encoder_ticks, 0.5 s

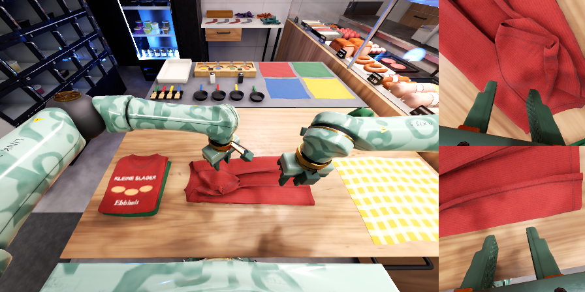R joints 101 56 -107 137 -127 94 52, 338 -211 938, 0 0 -100, 1 -100 0, 35. L joints 90 13 -97 101 108 -97 -21, 420 -8 908, 6 -2 -100, -64 77 -5, 36. Torso joints 322. Base. Head 0 52. Camera 148 0 1351, 62 0 -78, 0 -100 0
3202,2685,830,3603,599,3123,2644,35,3075,2191,940,3195,3272,941,1813,36,322,0,0,2048,2049,2635

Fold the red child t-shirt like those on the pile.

3202,2686,830,3603,599,3123,2644,35,3043,2115,990,3013,3303,903,1489,36,322,0,0,2048,2051,2635
